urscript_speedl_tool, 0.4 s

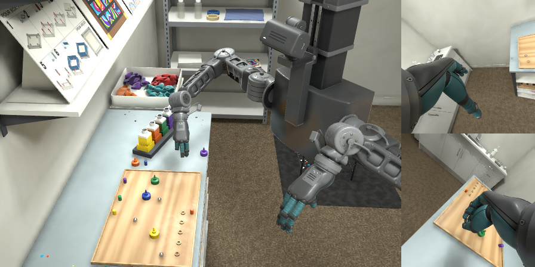R -71 981 1382, -1 100 -2, 4 -1 -100, 8, tips 16 36 124, 24 58 125, 7 60 125, -10 43 56. L 244 724 754, -1 100 0, 81 1 58, 96, tips 15 12 123, 21 -106 124, 4 -106 125, -13 -107 122. Base. Camera 1103, 0 54 84, 100 0 0

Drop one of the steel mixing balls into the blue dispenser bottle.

speedl(in_tool([-0.032, -0.231, -0.036, 0.01, 0.00, 0.33]), a=5) # right
rq_move(255) # right
set_thumb([0.000, 0.000, 0.000]) # right
set_index([0.000, 0.000, 0.000]) # right
set_middle([0.000, 0.000, 0.000]) # right
set_ring([0.000, 0.000, 0.000]) # right
speedl(in_tool([0.000, 0.000, 0.000, 0.00, 0.00, 0.00]), a=5) # left
rq_move(0) # left
set_thumb([0.000, 0.000, 0.000]) # left
set_index([0.000, 0.000, 0.000]) # left
set_middle([0.000, 0.000, 0.000]) # left
set_ring([0.000, 0.000, 0.000]) # left
set_base([0.000, 0.000, 0.000])
